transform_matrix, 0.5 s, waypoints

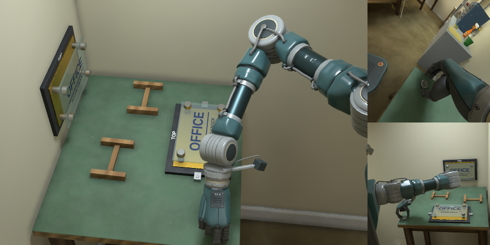R 373 -160 880, 0 0 -100, 26 97 0, 36, tips 15 20 125, 24 71 126, 6 71 126, -10 40 66, -22 39 59. Base. Camera 597 399 1919, -15 -67 -73, -98 21 1
matrix: -0.965 0.260 -0.005 0.373 0.260 0.965 0.003 -0.160 0.005 0.002 -1.000 0.880; gripper: 0.036; thumb: 0.015 0.020 0.125; index: 0.024 0.071 0.126; middle: 0.006 0.071 0.126; ring: -0.010 0.040 0.066; little: -0.022 0.039 0.059
base: 0.000 0.000 0.000

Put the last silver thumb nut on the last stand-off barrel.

matrix: -0.962 0.272 -0.002 0.374 0.272 0.962 -0.007 -0.161 0.000 -0.007 -1.000 0.866; gripper: 0.006; thumb: 0.015 0.029 0.125; index: 0.024 0.058 0.126; middle: 0.006 0.059 0.126; ring: -0.010 0.041 0.065; little: -0.021 0.039 0.059
